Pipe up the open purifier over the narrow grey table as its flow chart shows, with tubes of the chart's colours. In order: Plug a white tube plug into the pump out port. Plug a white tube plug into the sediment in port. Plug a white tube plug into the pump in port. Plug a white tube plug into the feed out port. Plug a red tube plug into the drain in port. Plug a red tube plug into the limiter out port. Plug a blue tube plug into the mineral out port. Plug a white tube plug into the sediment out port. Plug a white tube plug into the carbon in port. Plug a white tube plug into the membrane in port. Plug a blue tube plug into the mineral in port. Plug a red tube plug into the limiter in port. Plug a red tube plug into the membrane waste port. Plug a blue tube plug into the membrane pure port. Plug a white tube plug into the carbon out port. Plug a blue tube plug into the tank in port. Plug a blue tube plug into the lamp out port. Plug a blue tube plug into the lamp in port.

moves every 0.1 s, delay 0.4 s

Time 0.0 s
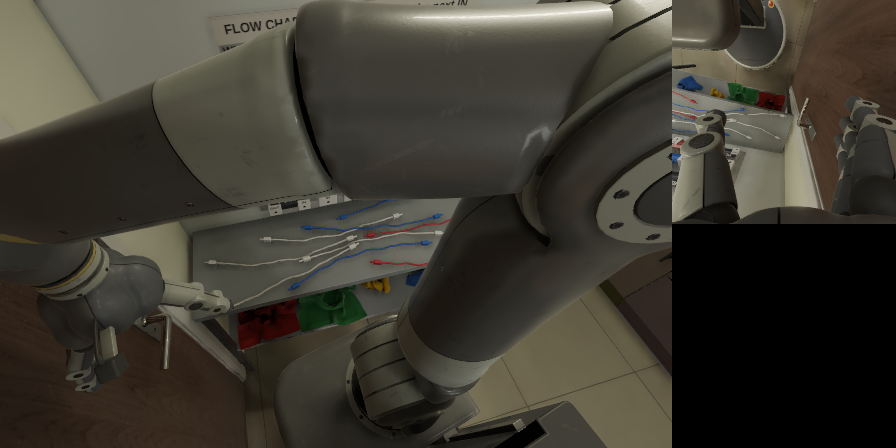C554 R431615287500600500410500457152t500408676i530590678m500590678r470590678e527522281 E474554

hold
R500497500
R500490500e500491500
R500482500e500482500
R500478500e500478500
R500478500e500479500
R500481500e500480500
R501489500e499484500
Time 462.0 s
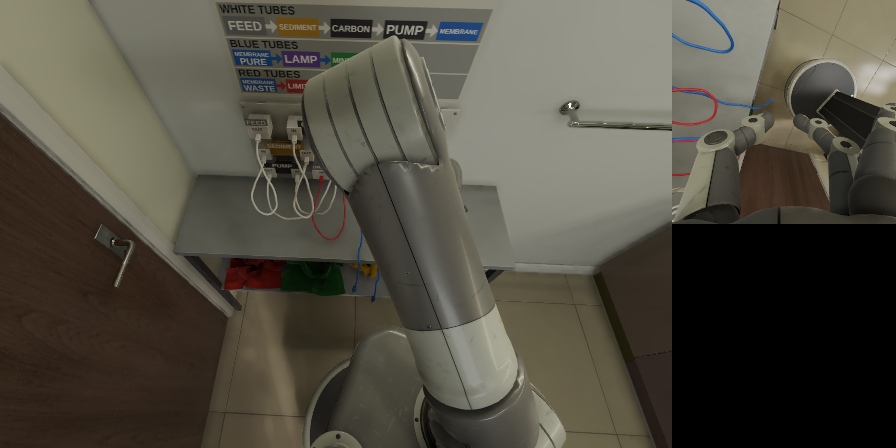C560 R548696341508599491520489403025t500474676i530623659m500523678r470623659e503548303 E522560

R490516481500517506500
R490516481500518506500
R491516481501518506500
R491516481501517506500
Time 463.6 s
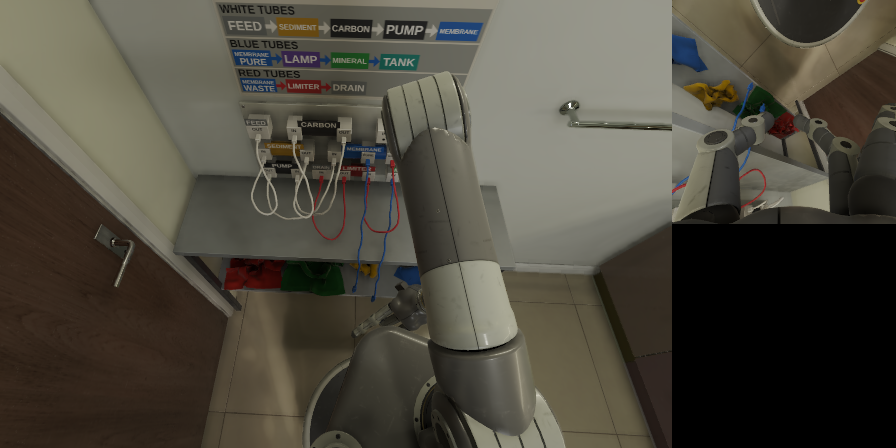C560 R533731311466593513428483433025t500474676i530623659m500523678r470623659e524578333 E522560

R512550513509507508500e543568497
R510550516509507508500e534563492
R504549519508506506500
R498548522506505504500
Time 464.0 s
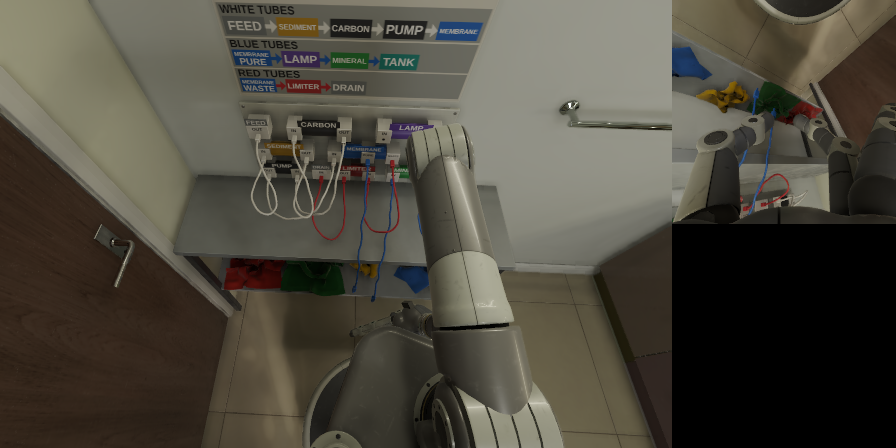C560 R535748310461587531417482447025t500474676i530623659m500523678r470623659e540608343 E522560

R494540522504504503500
R492529518502502502500e496522494
R493518513501501500500e492512497
R495510507e494505499
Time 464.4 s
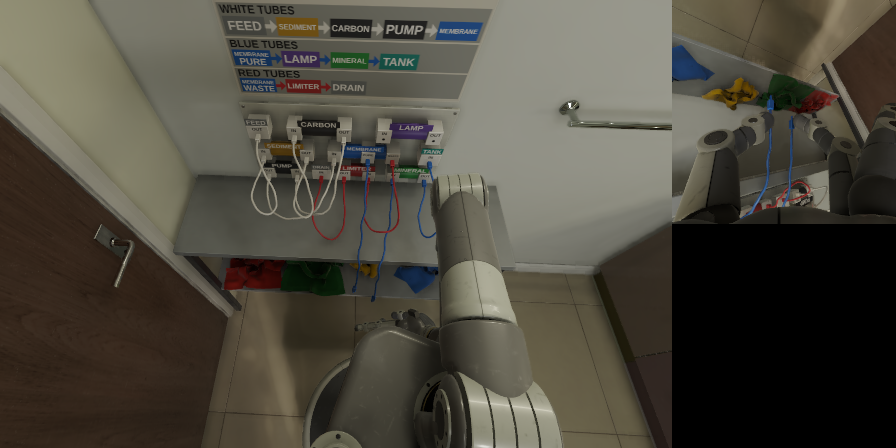C560 R539768316456578545414479453025t500474676i530623659m500523678r470623659e556636340 E522560

R497504504e496502500
hold
hold
R499500500
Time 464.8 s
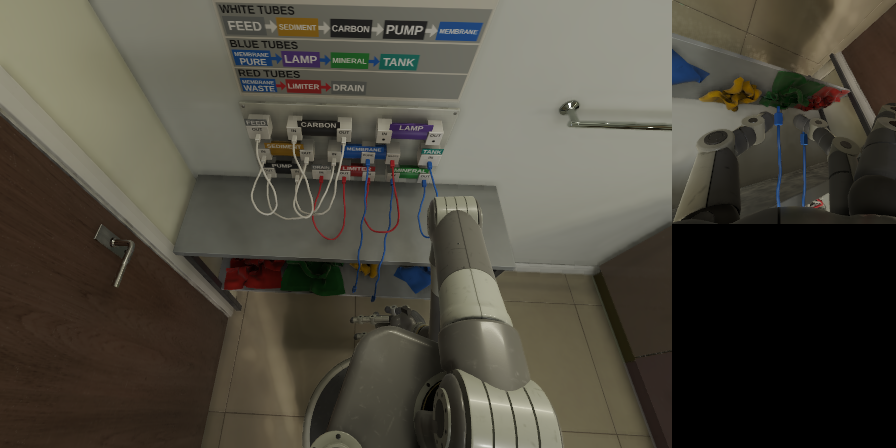C560 R536784325455573551413477456025t500474676i530623659m500523678r470623659e556647337 E522560

R498501502500503499500
R497501504500506498500
R494501506500509497500
R492501509500512496500
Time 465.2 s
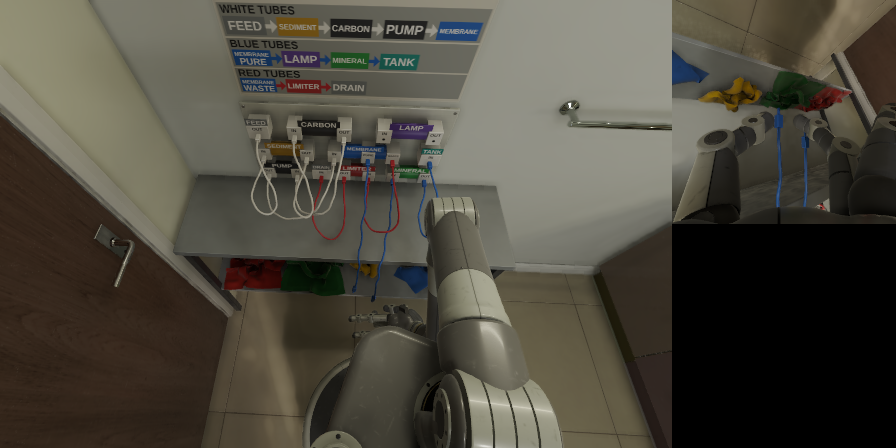C560 R535785327456573551413478456025t500474676i530623659m500523678r470623659e555648337 E522560

R492502510500513495500
R492502511499513495500
R491502514499513496500e488496502
R491503516499512496500
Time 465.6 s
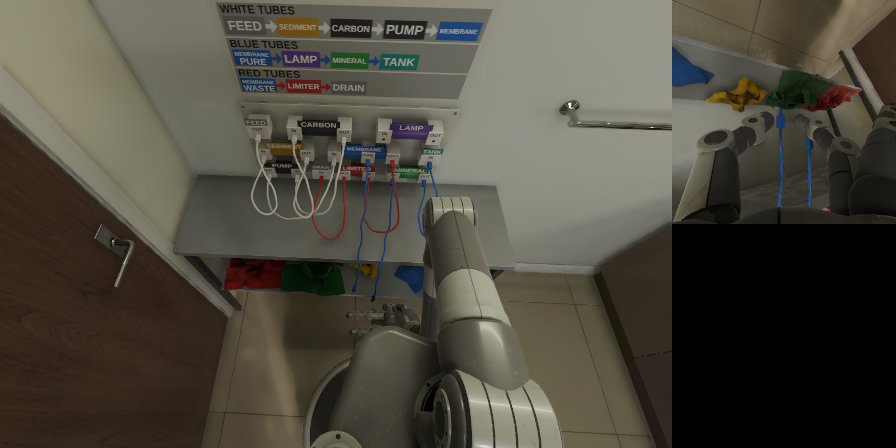C560 R534786329462574555409480464025t500474676i530623659m500523678r470623659e554647337 E522560

R494503515
R497501512500502499500
R500500508
R500501505t500504500i500502498m500495500r500502498
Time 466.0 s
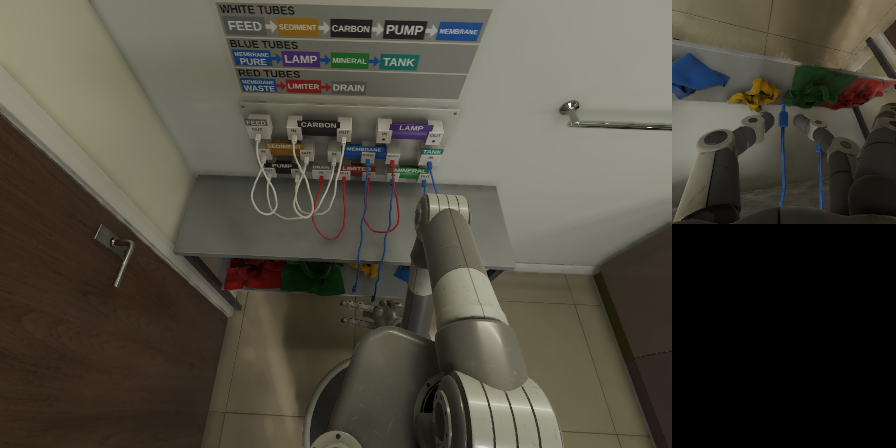C560 R530787334479577560402487483025t500474676i530623659m500523678r470623659e549646338 E522560

Rt500505500m500494500
R500500500499500500500t500505500m500494500
Rt500505500m500494500
R500500500499500500500t500505500m500494500
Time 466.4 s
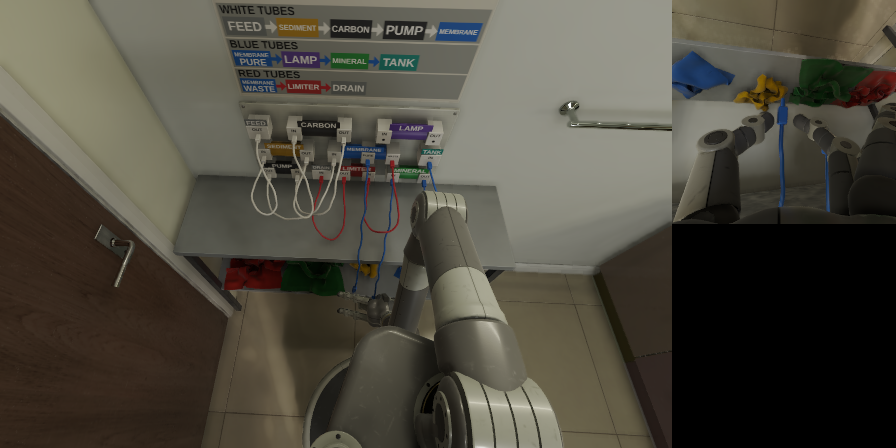C560 R529788339485578561401489489025t500474676i530623659m500523678r470623659e548645338 E522560

Rt500505500m500494500
Rt500504498i500502498m500493497
Rt500512495i500499501m500480490r500499500
Rt500520490i500496504m500468482r500496503
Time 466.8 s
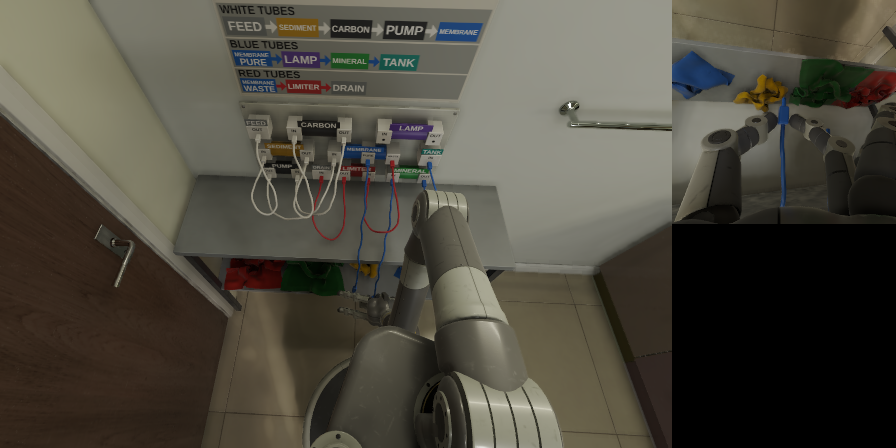C560 R529788340485578560401489489014t500479676i530622659m500517679r470622660e548645339 E522560

Rt500523489i500492506m500466481r500493506
Rt500523489i500491507r500494505
R501498500499499500500i500492506r500495503
R504490499497497499500i500492505m500466481r500496503
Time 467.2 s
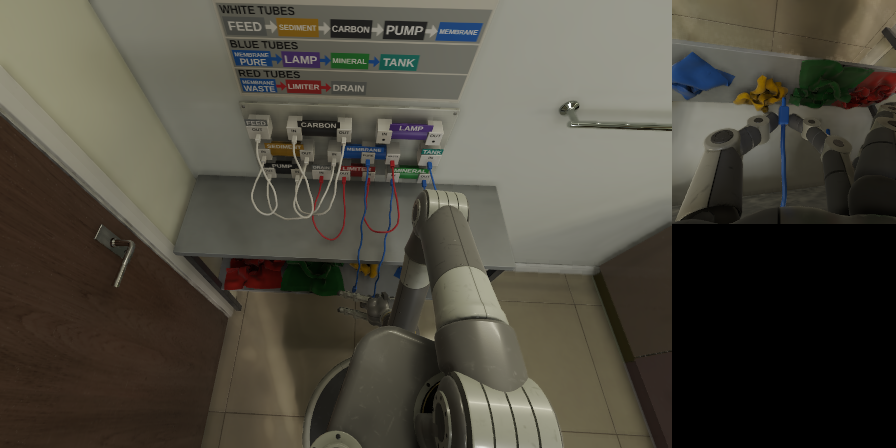C560 R529788340485579560401489490009t500481676i530622660m500514678r470621660e549644339 E522560

R508479497495495499500i500494504r500498502e502472507
R513466495492491498500i500495503
R517456495490487496500i500494504
R519452495489486495500i500495503r500498501
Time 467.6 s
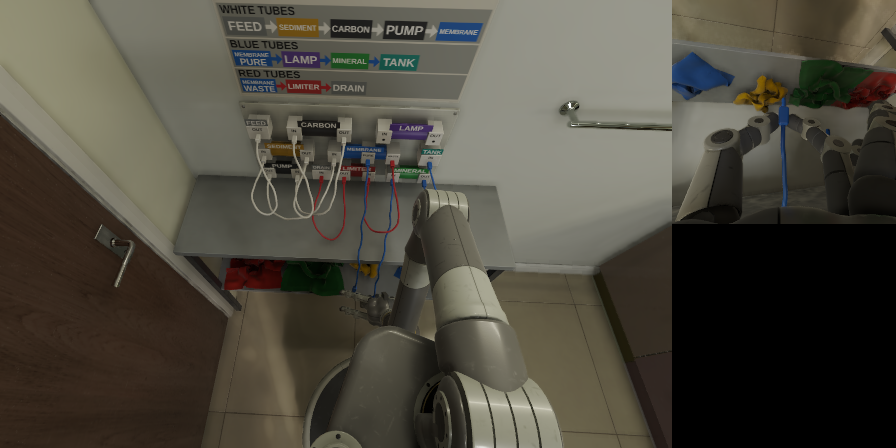C560 R529788340485579560401489489007t500482675i530614666m500513678r470613667e549644339 E522560

R518453495489485495500r500496502
R516455496490485495500
R515458497491485495500i500499500r500496502
R513460499491484495500r500495503
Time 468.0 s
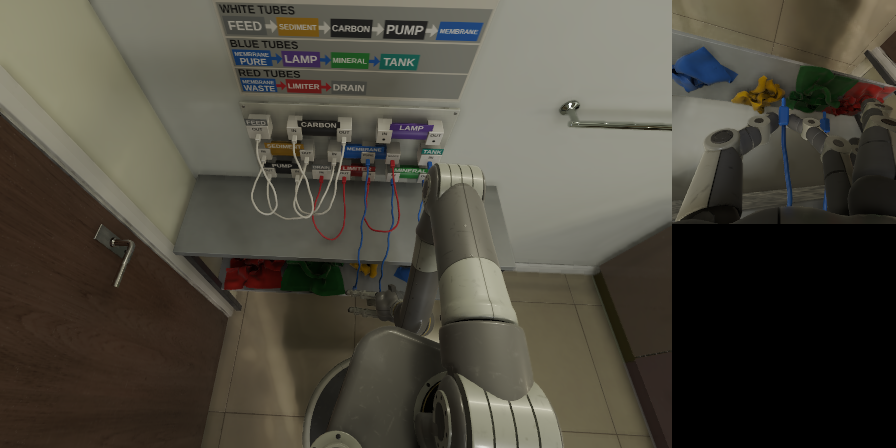C560 R534774338481585548403491477007t500482675i530605672m500513678r470608670e551624342 E522560

R512461501492483495500i500498500r500495503
R511463502493483495500i500497501
R509466502493483494500i500496502
R507468503493483494500i500495502
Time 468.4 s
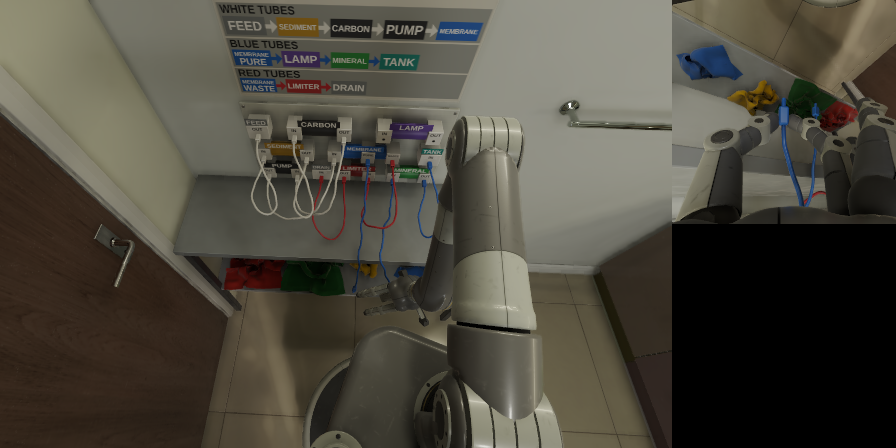C560 R541754336479593530410493457007t500482675i530602674m500513678r470604672e553594340 E522560

R506470504494483495500
R507473505496484495500
R506475506497485495500
R504475506496485495500e550488472
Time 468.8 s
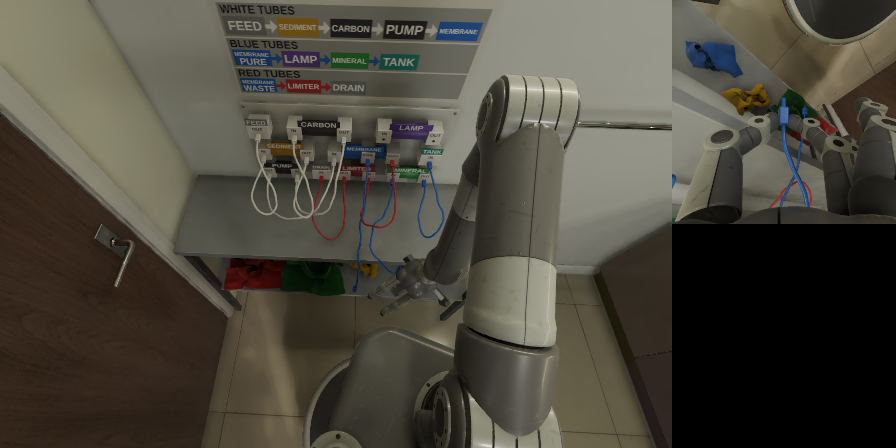C560 R546740336480597517421494438007t500482675i530599674m500513678r470599675e556572331 E522560

R505473506496484495500e543490473
R506471505497483495500
R505471504497483495500
R504472504497483494500
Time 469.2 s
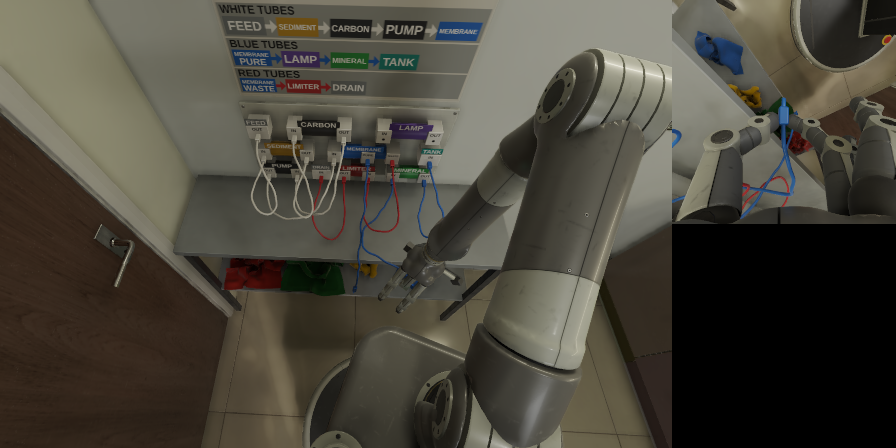C560 R549726337486599504441495419007t500482675i530594676m500513678r470599675e569560320 E522560

R504473504497483494500
R504473505498483494500
R504473505499483493500
R504473506499483493500
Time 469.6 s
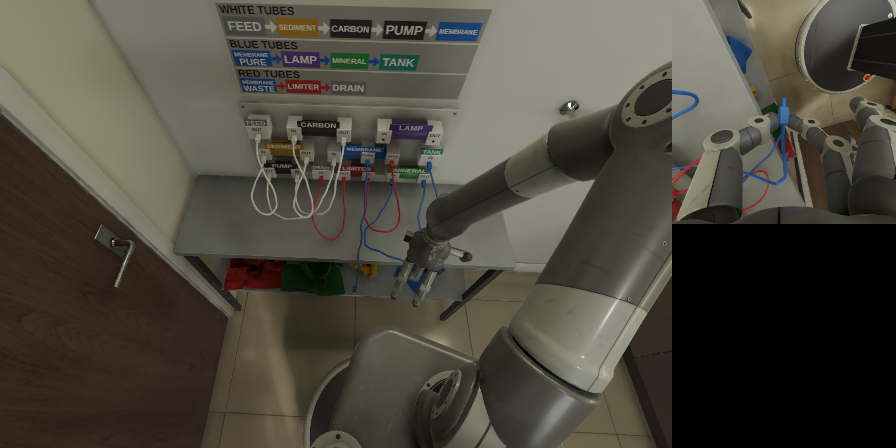C560 R551713339495600497463495407007t500482675i530594676m500513678r470599675e582555309 E522560

R504474507499484493500
R504475508500484493500
R504475509500483494500
R503476510500483494500
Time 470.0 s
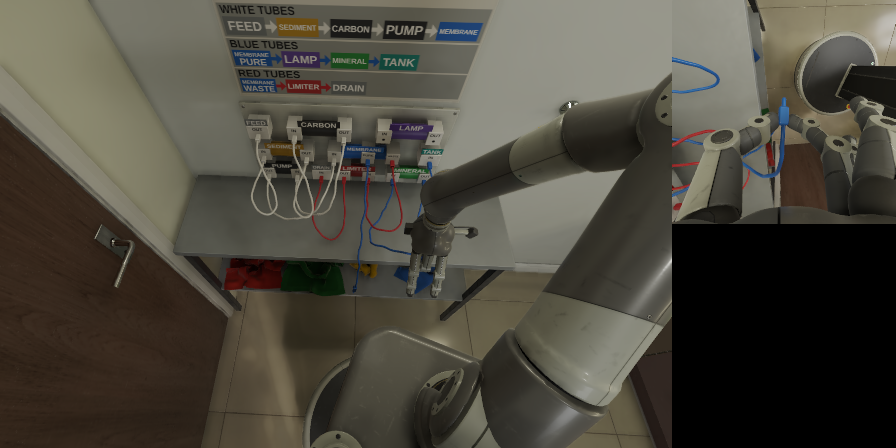C560 R554701341507600494489495401007t500482675i530594676m500513678r470599675e579548303 E522560

R504477512501483493500
R504477513502483493500
R503478514502483494500
R504479515502483494500
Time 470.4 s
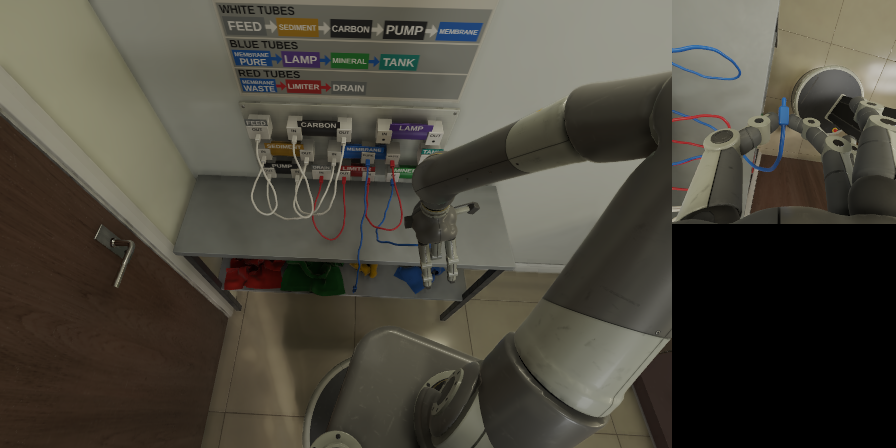C560 R556689345518598497514494401007t500482675i530594676m500513678r470599675e575541298 E522560

R504480516502483494500e497493489
R504481517503483494500
R504483517504483495500
R503485518504483495500
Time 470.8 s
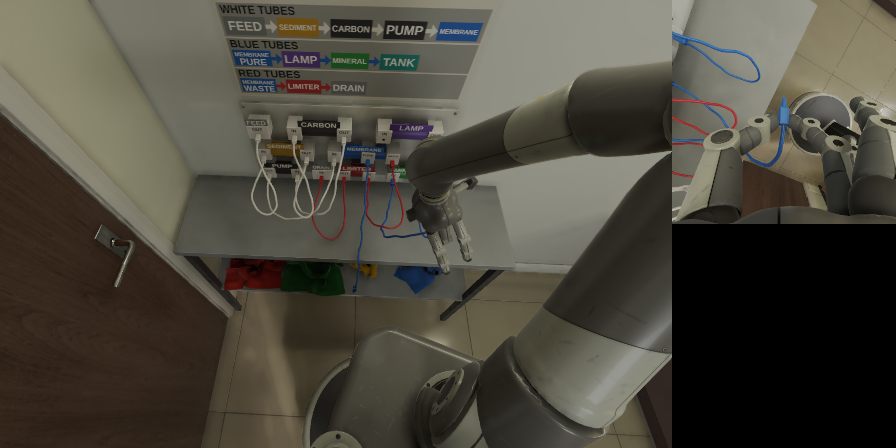C560 R558679350527596505539494408007t500482675i530594676m500513678r470599675e571536293 E522560

R504488519505483495500
R504491521506483496500
R504493521506483497500
R505496523506483497500
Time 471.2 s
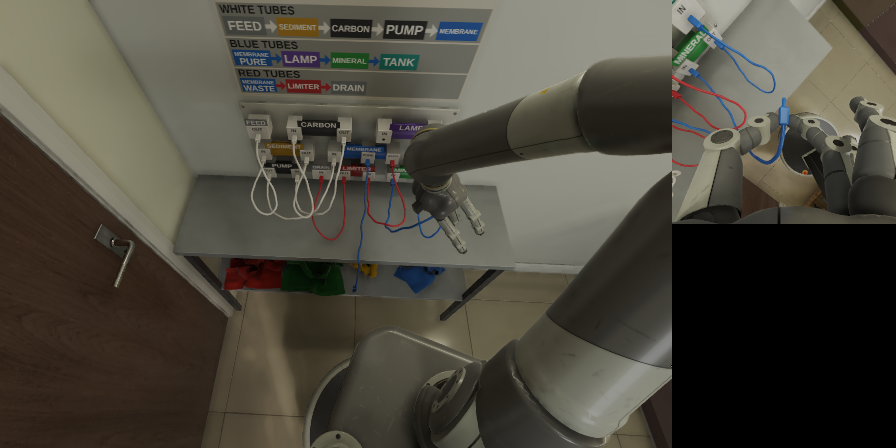C560 R559671357533593516559493420007t500482675i530594676m500513678r470599675e569533288 E522560

R505499525507483498500e512505501
R505503527507483499500e517508504
R506506528508483499500e521511507
R505509530508483500500e526516509
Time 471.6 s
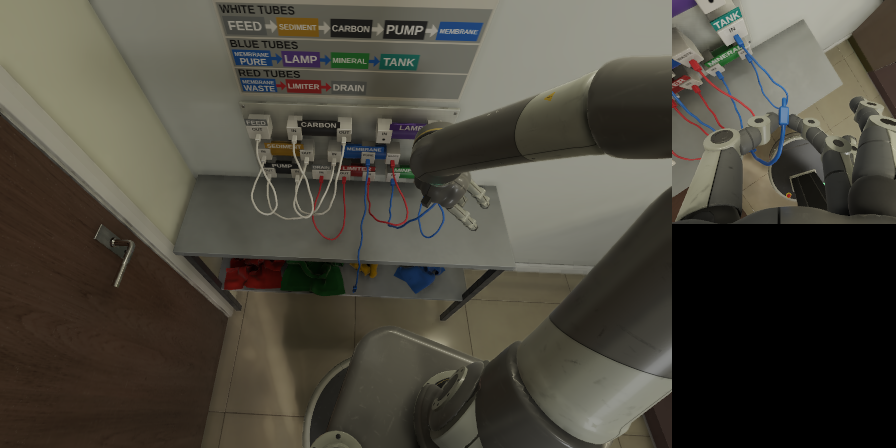C560 R561666367533589531578493437007t500482675i530594676m500513678r470599675e569531285 E522560

R505510533508483501500e532522510
R507511539508485501500e534527514
R506512546506488501500e531531520
R505511545504492501500
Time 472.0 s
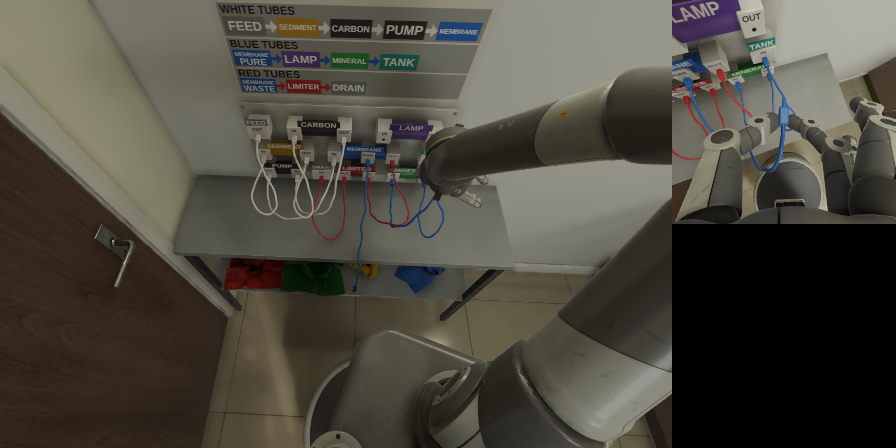C560 R563667380524583549592495462007t500482675i530594676m500513678r470599675e576535287 E522560

R503508537503496501500
R501504524
R501502513
R501501507
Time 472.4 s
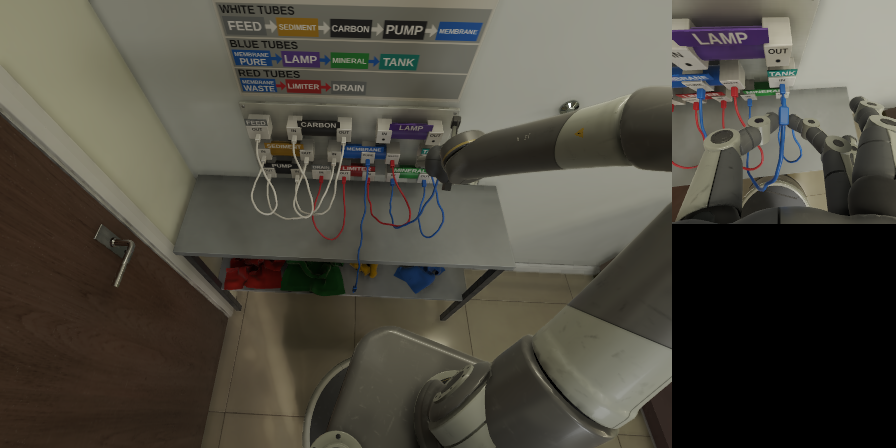C560 R565671398511578561599499484007t500482675i530594676m500513678r470599675e588546294 E522560

hold
hold
R500500500
hold
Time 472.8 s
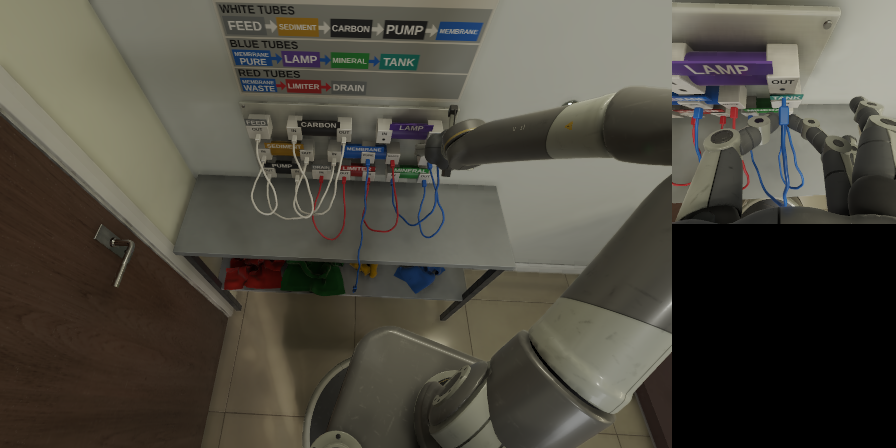C560 R566673409508577564599500488007t500482675i530594676m500513678r470599675e590552301 E522560

hold
hold
R500500500
R499503502501500500500
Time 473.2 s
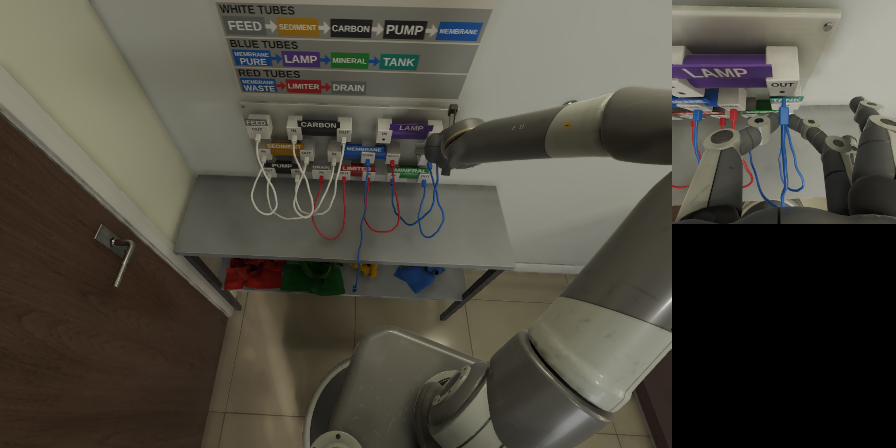C560 R566674410508577564599500488007t500482675i530594676m500513678r470599675e591553301 E522560

R499505505503500500500
R500504506
R500501506
R500500506
R499500506
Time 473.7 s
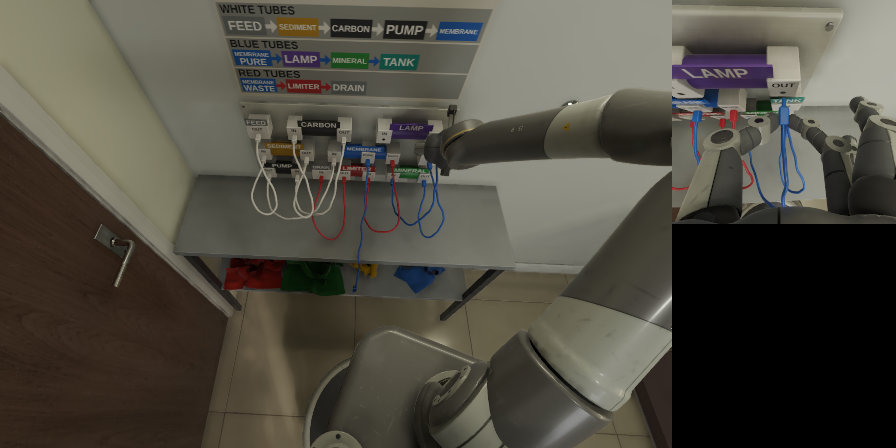C560 R566675411508576565599500488007t500482675i530594676m500513678r470599675e591554302 E522560

R500500504
hold
hold
hold
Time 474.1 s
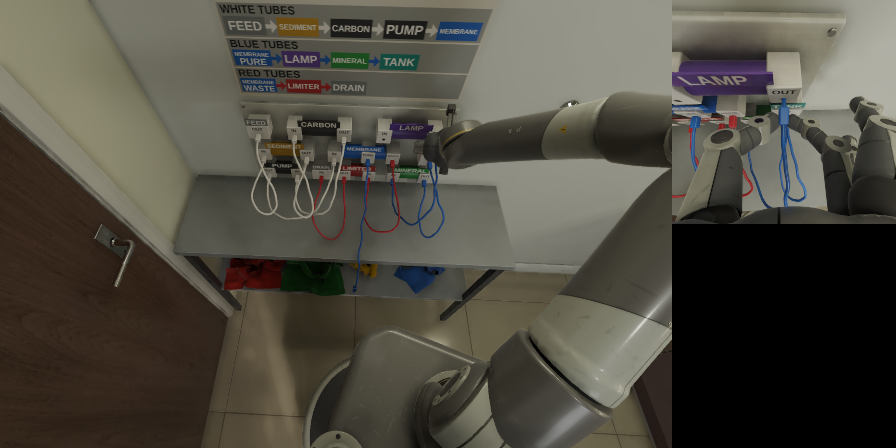C560 R566675414508575566599500488007t500482675i530594676m500513678r470599675e593556303 E522560

R501501500506499499500
R501501500512499498500m500467482r500500499
R501500500515499498500
R501499500516499499500
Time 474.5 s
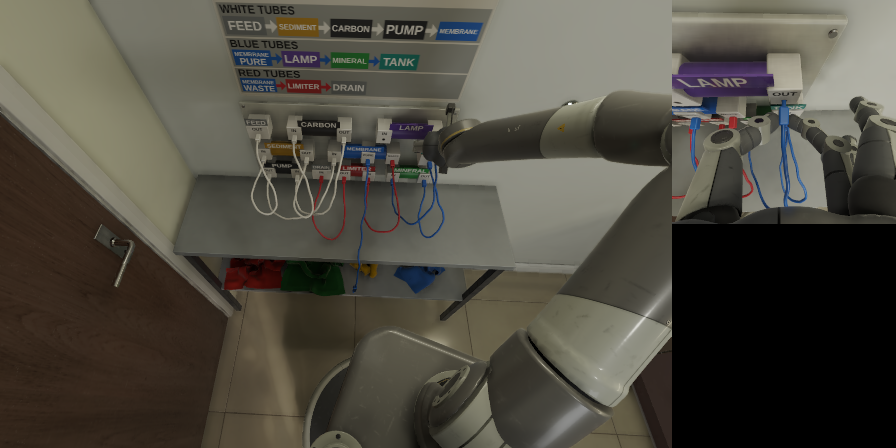C560 R566675414508575566599500488007t500483675i530594676m500513678r470599675e592556304 E522560

R501499500516499499500r500496501
R501498501515499499500
R501499501515499498500e528543494
R500500501515499499500
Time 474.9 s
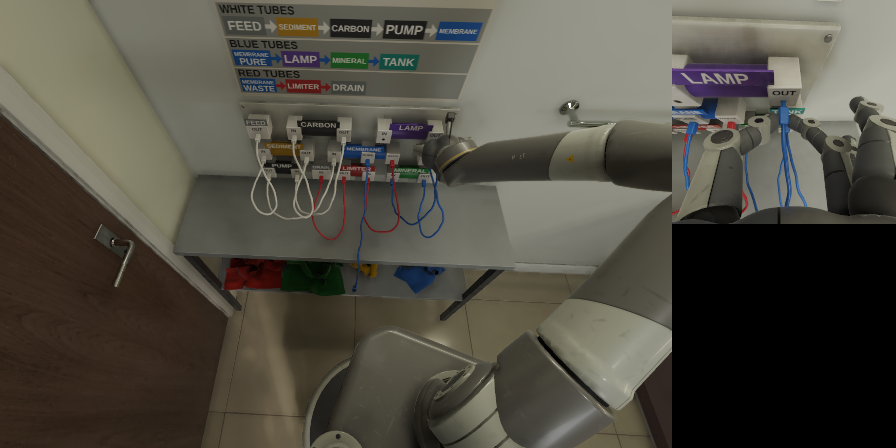C560 R566676414509563577599499489007t500483675i530594676m500513678r470598675e602565302 E522560

R500499503
R500498505
R499498507500500499500
R500499509
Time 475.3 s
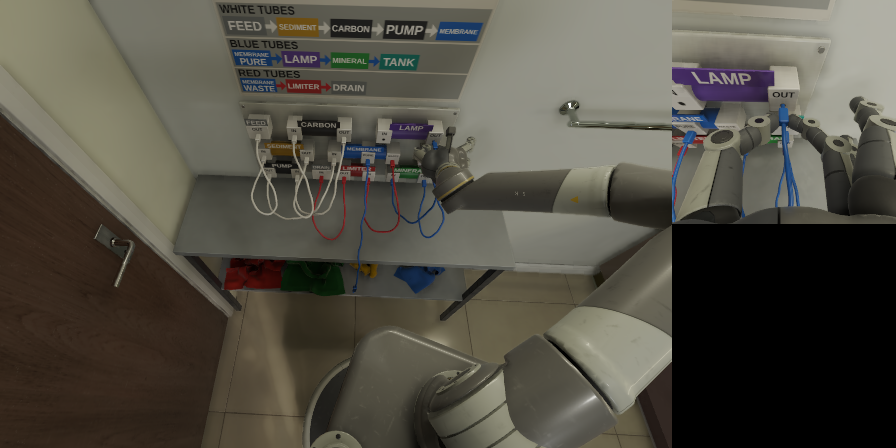C560 R567676414509547588600499490007t500483675i530594676m500513678r470595676e615581299 E522560

R501500510
R500501509501500500500
R500500509
R500501510
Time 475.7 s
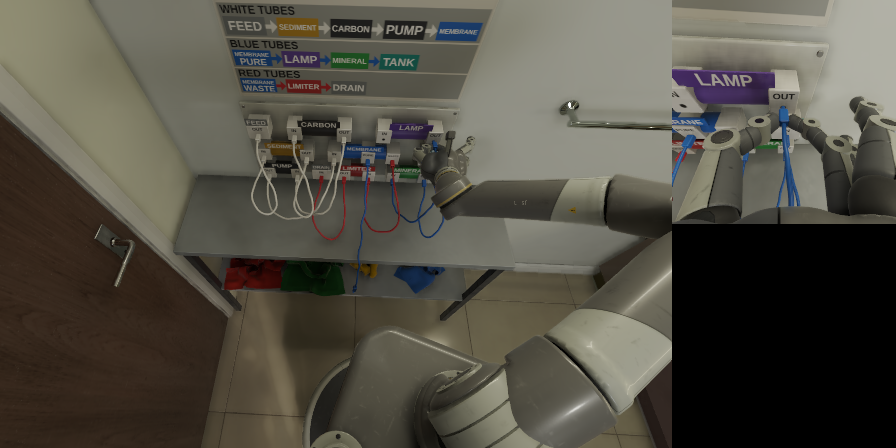C560 R567676415509541591600500490007t500483675i530594676m500513678r470594676e618587299 E522560

R500499510m500465481
R500497509
R501494506
R500493507
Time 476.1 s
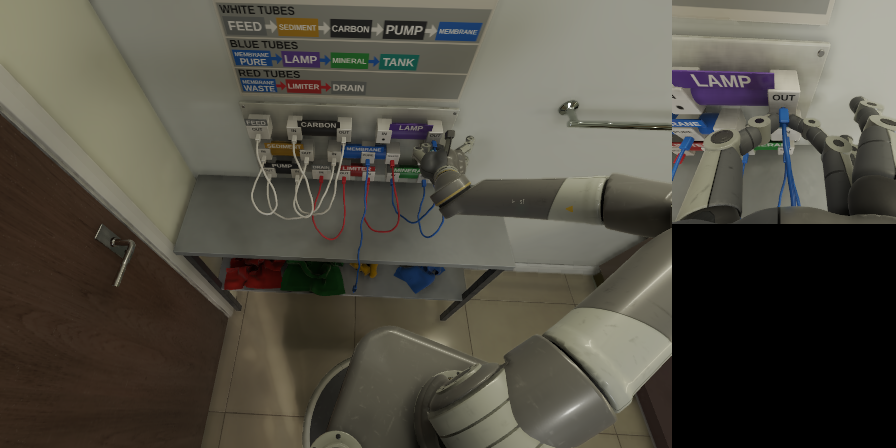C560 R567676416509541591600500490007t500483674i530594676m500513678r470594676e618588300 E522560

R500495507
R501496506
R500497503
R500498500
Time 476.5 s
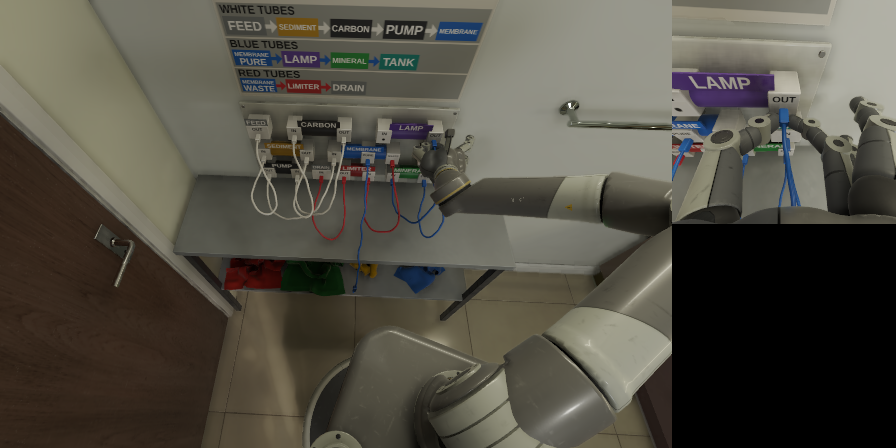C560 R567676417509542590600500490007t500483675i530594676m500513678r470594676e617588300 E522560

R500498499
hold
hold
R501498497
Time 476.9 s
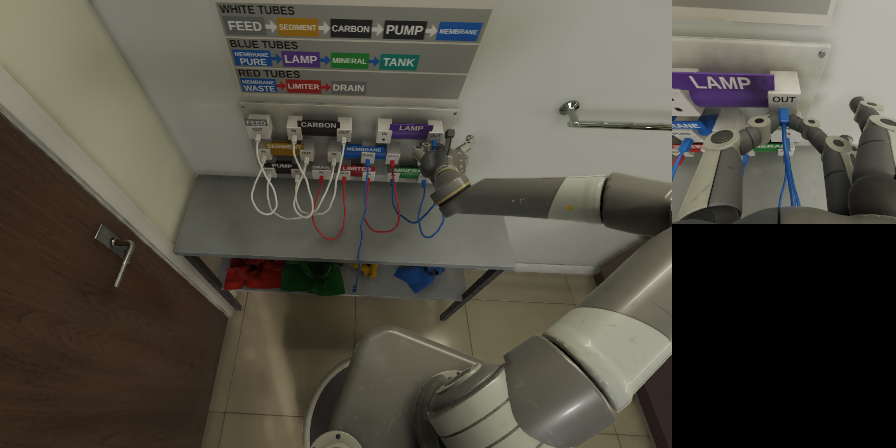C560 R567676416509541591600500490007t500483675i530594676m500513678r470594676e617588300 E522560

R501498496
R500498496
hold
hold
Rt500512496m500482492
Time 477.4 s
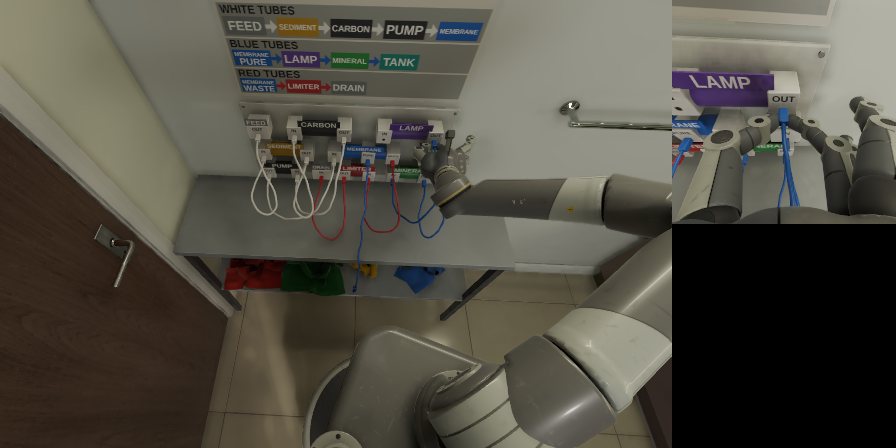C560 R567676416509541591600500490007t500483675i530594676m500513678r470594676e618588299 E522560

Rt500499500m500499500
R499498496t500499500m500501500
Rt500498499m500502499
Rt500497499m500503499
Ri500502499m500503499r500502499
Rt500498500i500504498m500504500r500504498
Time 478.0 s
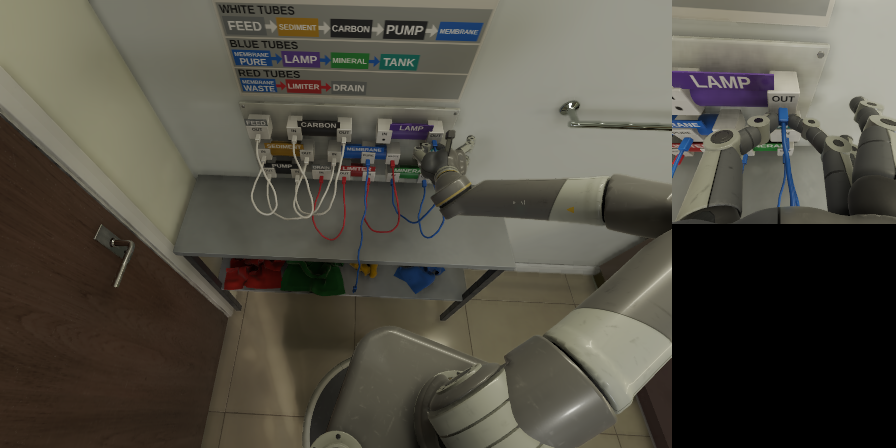C560 R567676416509541591600500490010t500481676i530594676m500514679r470594676e618588299 E522560

Ri500511495r500511495
Ri500519489r500519490
Ri500520488r500516490
Rt500499501i500516489r500515489
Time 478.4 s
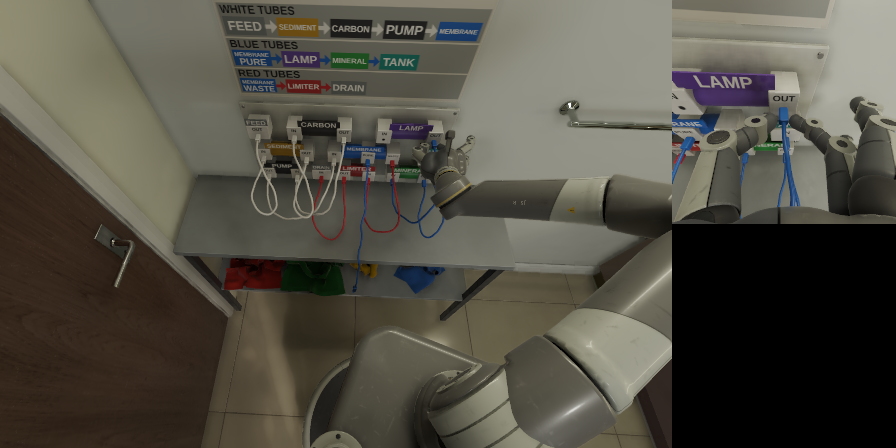C560 R567676415509541591600500490016t500478675i530595676m500518678r470595675e618587299 E522560

Ri500511491r500512491
Ri500507494r500510493
R500498497i500505496
R500494492499500500500r500502498
